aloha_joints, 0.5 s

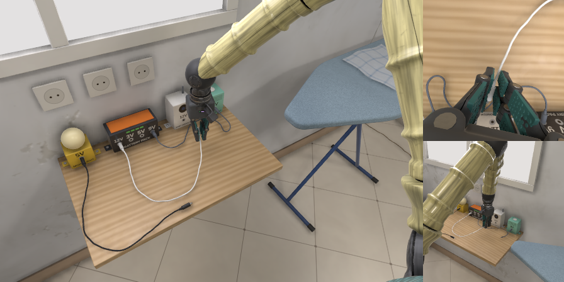R joints 141 25 4 106 -37 -40 55, 714 -369 80, -1 -1 -100, 61 79 -1, 10. Torso joints 507. Camera 314 155 752, 38 -57 -73, -80 -60 6
[2.468, 0.440, 0.076, 1.848, -0.638, -0.703, 0.955, 0.09, 0.507]

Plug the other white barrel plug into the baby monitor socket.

[2.366, 0.511, 0.148, 1.734, -0.739, -0.746, 0.687, 0.00, 0.507]
